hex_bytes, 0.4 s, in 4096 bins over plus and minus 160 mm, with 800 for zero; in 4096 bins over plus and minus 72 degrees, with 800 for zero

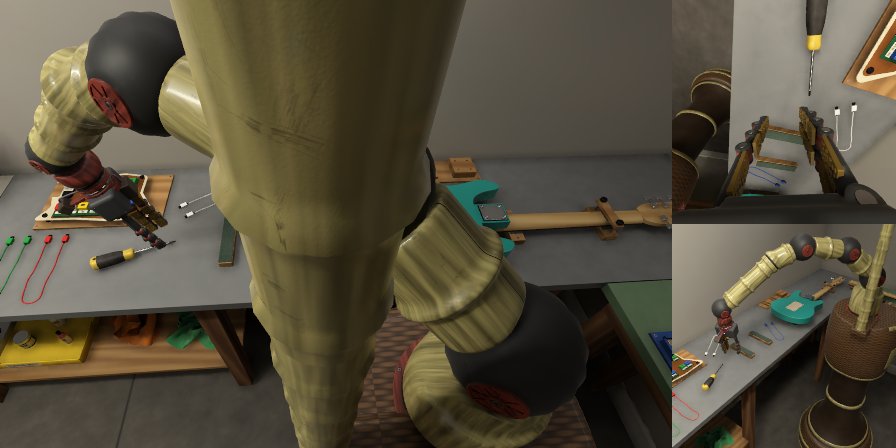R -399 699 521, 24 96 10, -39 0 92, 50. Base. Camera 832, 2 78 62, 100 -3 0

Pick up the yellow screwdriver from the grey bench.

7FF7F97FC8008008009F77EBBF8802
